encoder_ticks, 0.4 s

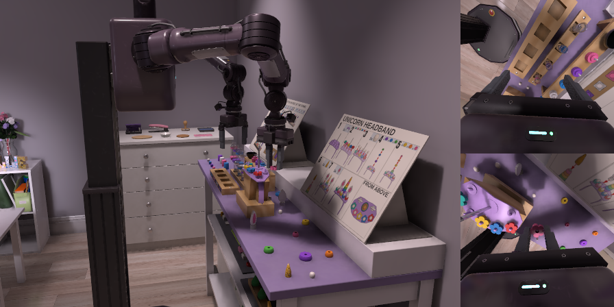R joints 97 39 -114 108 -70 -1 -63, 439 -160 185, 0 0 -100, 65 -76 0, 27. L joints 105 52 -125 121 -66 -3 96, 384 218 182, -1 0 -100, 86 51 0, 110. Torso joints 843. Base. Camera 57 -1337 514, 19 95 -23, 98 -20 -1
3157,2494,753,3275,1252,2042,1330,27,3247,2636,626,3423,1301,2013,3142,110,843,0,0,2048

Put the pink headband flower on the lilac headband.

3286,2385,759,3365,1245,2143,1334,0,3247,2637,626,3423,1302,2012,3142,110,844,0,0,2048
